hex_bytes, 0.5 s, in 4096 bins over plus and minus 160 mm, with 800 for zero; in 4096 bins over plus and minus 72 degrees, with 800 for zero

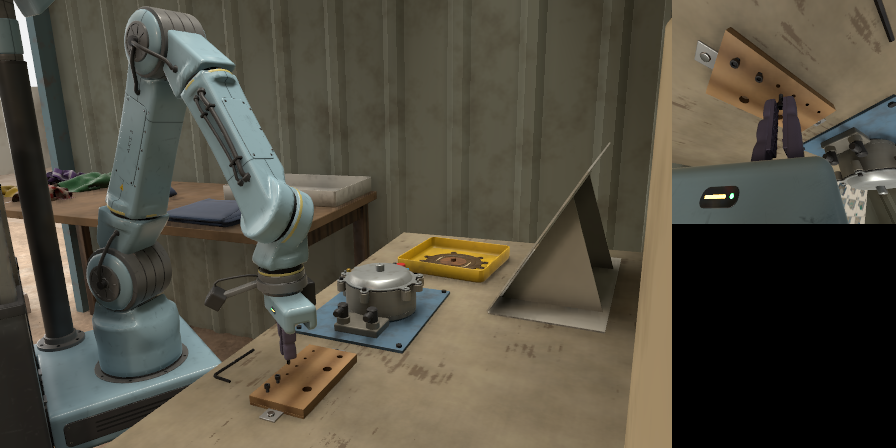R -85 352 700, 0 100 -1, -39 1 92, 7. Base. Camera 405, -1 24 97, 100 4 0

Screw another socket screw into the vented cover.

29DA405B3764805801FFF800800800
